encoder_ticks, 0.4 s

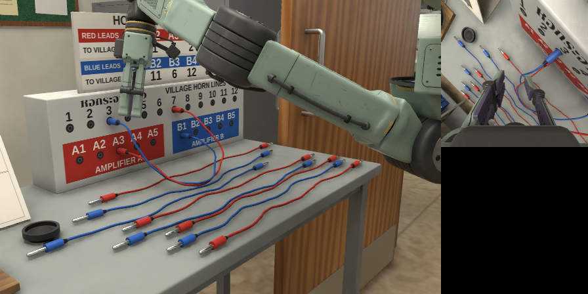R joints -56 116 80 75 -100 -113 -65, 753 189 176, -3 24 -97, 69 -69 -20, 39. Torso joints 546. Base. Camera 31 766 324, 62 -74 -25, -77 -64 -1
1414,3363,2956,2905,907,767,1309,39,546,0,0,2048

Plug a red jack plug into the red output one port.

1380,3336,2956,2877,885,782,1159,38,548,0,0,2048
